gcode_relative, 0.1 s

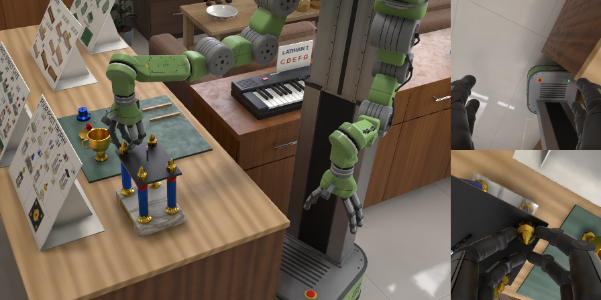R 599 -343 974, 0 0 -100, 9 -100 0, 22, tips 18 -19 146, 18 19 146, -18 9 143, -18 -8 143. L 384 252 901, 0 0 -100, 0 -100 0, 126, tips 18 74 147, 18 -74 147, -18 -74 147, -18 74 147. Base. Camera 1532 731 1956, -65 -49 -58, -63 78 4

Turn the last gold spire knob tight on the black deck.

T1 G91 G1 X0.0 Y0.0 Z0.0 A0.0 B0.1 C-1.9 S6.3
T1 M100 (thumb) 0.0 1.5 0.6
T1 M100 (index) 0.0 -1.3 -0.4
T1 M100 (middle) 0.0 -1.2 0.4
